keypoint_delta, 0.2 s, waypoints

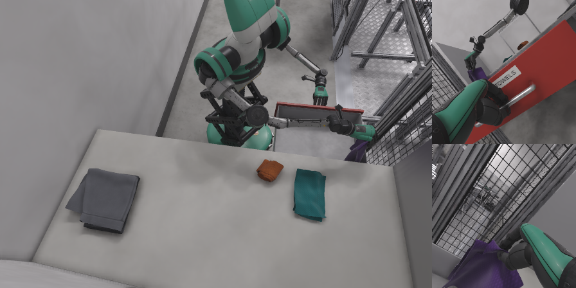R 626 1015 568, 49 87 -9, 85 -50 -18, 0, tips 17 39 123, 21 54 126, 7 53 126, -12 48 122, -27 49 109. L 513 1228 917, -13 77 -63, 15 64 75, 0, tips 17 -40 123, 23 -53 125, 6 -52 125, -12 -56 121, -27 -55 109. Base. Camera 1950, -7 87 49, 100 8 0

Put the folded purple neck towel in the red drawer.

R488510505497502501505497500t504536480i499476488m499488494r500500500l500500500 L502496500500505505499500498t504465480i497518491m499509495r501504498l500504499 B500500501
